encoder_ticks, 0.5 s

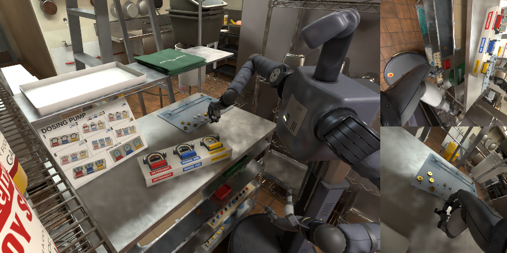R joints 24 87 -53 139 32 -91 120, 345 -407 82, 0 0 -100, 49 -87 0, 2, tips 18 35 106, 19 58 108, 7 45 63, -10 43 56, -22 42 51. L joints -53 23 28 138 91 -79 61, 193 175 102, -13 -99 -5, -51 3 86, 96, tips 15 12 123, 21 -106 124, 4 -106 125, -13 -107 122, -28 -104 102. Torso joints 780. Base. Camera 531 671 771, -4 -83 -56, -100 6 -1
2318,3036,1442,3627,2413,1016,3414,2,18,35,106,19,58,108,7,45,63,-10,43,56,-22,42,51,1450,2313,2363,3619,3080,1153,2744,96,15,12,123,21,-106,124,4,-106,125,-13,-107,122,-28,-104,102,780,0,0,2048

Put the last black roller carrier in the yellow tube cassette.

2499,2799,1339,3636,2430,742,3473,0,19,39,103,20,52,106,7,45,63,-10,44,55,-21,41,51,1449,2313,2365,3621,3081,1153,2746,96,15,12,123,21,-106,124,4,-106,125,-13,-107,122,-28,-104,102,779,0,0,2048
